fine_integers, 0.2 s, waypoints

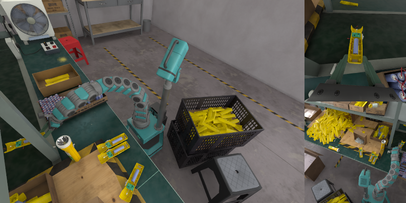R 731 -52 53, 74 -13 -67, -17 -99 0, 46. Camera 553 631 829, -49 -49 -72, -77 63 9
73133,-5164,5320,27940,-2416,12533,4618

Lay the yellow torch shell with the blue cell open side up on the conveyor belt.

77158,-4799,4099,27814,-2472,12711,3661
